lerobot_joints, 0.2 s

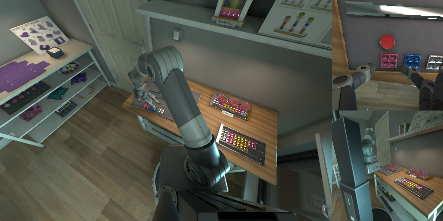R joints -33 46 3 89 -17 53 136, 560 346 69, 0 -1 -100, -38 -93 1, 57, tips 0 -41 175, 30 123 158, 0 39 178, -30 124 157. Torso joints 770. Camera 9 157 824, 53 0 -85, 1 -100 0
{"j1.pos": -32.7, "j2.pos": 45.9, "j3.pos": 3.0, "j4.pos": 89.4, "j5.pos": -17.4, "j6.pos": 52.7, "j7.pos": 135.6, "grip.pos": 37, "thumb_x.pos": 0.0, "thumb_y.pos": -41.2, "thumb_z.pos": 175.5, "index_x.pos": 30.3, "index_y.pos": 123.3, "index_z.pos": 158.3, "middle_x.pos": 0.0, "middle_y.pos": 39.1, "middle_z.pos": 178.1, "ring_x.pos": -30.3, "ring_y.pos": 124.3, "ring_z.pos": 157.1, "t1.pos": 769.9}

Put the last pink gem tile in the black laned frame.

{"j1.pos": -32.1, "j2.pos": 45.7, "j3.pos": 3.4, "j4.pos": 90.2, "j5.pos": -16.7, "j6.pos": 51.2, "j7.pos": 135.6, "grip.pos": 38, "thumb_x.pos": 0.0, "thumb_y.pos": -41.2, "thumb_z.pos": 175.5, "index_x.pos": 30.3, "index_y.pos": 125.3, "index_z.pos": 156.4, "middle_x.pos": 0.0, "middle_y.pos": 39.0, "middle_z.pos": 178.0, "ring_x.pos": -30.3, "ring_y.pos": 123.9, "ring_z.pos": 157.7, "t1.pos": 769.9}
